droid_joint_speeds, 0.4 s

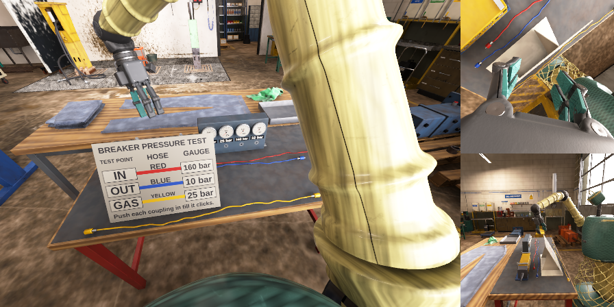R joints 145 -3 33 80 -15 -88 97, 713 47 357, -28 -14 -95, -84 -44 32, 69. Torso joints 562. Base. Head -20 41. Camera 130 -30 616, 71 -26 -65, -34 -94 0

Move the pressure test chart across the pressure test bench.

[-0.13, -0.06, -0.15, -0.11, 0.30, -0.07, 0.50, 0.47, 0.001, 0.000, 0.000, 0.000, 0.00, 0.00]
